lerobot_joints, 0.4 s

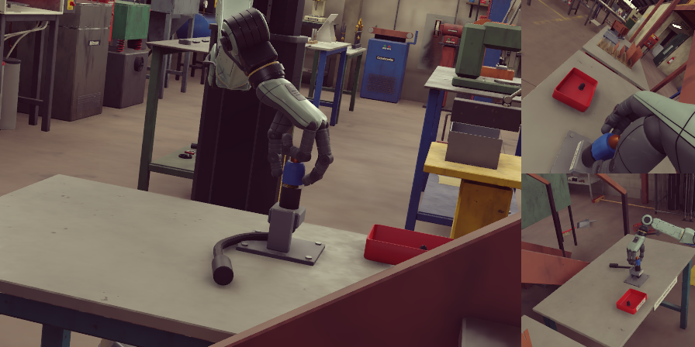R joints -27 56 57 31 -92 -53, 684 430 144, 1 0 -100, 6 100 0, 43, tips 19 25 149, 31 87 150, 8 88 150, -13 48 79. Torso joints 559. Camera 2093 900 458, -91 -35 -21, -38 92 13
{"j1.pos": -26.5, "j2.pos": 55.7, "j3.pos": 57.3, "j4.pos": 31.1, "j5.pos": -91.8, "j6.pos": -53.1, "grip.pos": 38, "thumb_x.pos": 19.0, "thumb_y.pos": 24.8, "thumb_z.pos": 149.0, "index_x.pos": 30.7, "index_y.pos": 87.2, "index_z.pos": 149.7, "middle_x.pos": 7.8, "middle_y.pos": 87.5, "middle_z.pos": 149.7, "ring_x.pos": -13.3, "ring_y.pos": 48.2, "ring_z.pos": 79.5, "t1.pos": 559.2}

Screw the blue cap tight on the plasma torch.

{"j1.pos": -25.8, "j2.pos": 66.5, "j3.pos": 34.3, "j4.pos": 36.3, "j5.pos": -93.1, "j6.pos": -76.0, "grip.pos": 27, "thumb_x.pos": 19.1, "thumb_y.pos": 32.7, "thumb_z.pos": 149.0, "index_x.pos": 30.7, "index_y.pos": 82.5, "index_z.pos": 149.7, "middle_x.pos": 7.8, "middle_y.pos": 82.5, "middle_z.pos": 149.7, "ring_x.pos": -13.3, "ring_y.pos": 48.0, "ring_z.pos": 79.0, "t1.pos": 559.3}
